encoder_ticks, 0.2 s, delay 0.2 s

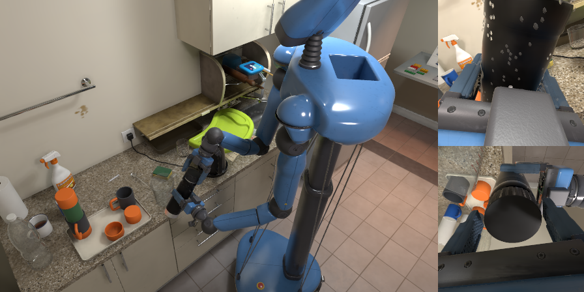R joints -38 11 119 -2 -98 -21, 472 80 1131, 44 30 -85, -80 56 -22, 88. L joints 9 -7 83 107 -58 -142, 525 105 1040, 70 -71 11, -56 -64 -52, 76. Torso joints 827. Base. Camera 241 1067 2167, 8 -76 -65, -99 -11 0
1616,2175,3407,2026,928,1804,88,2152,1969,2994,3267,1392,428,76,827,0,0,2048

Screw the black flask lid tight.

1614,2174,3407,2022,926,1568,88,2152,1968,2996,3267,1391,428,67,827,0,0,2048
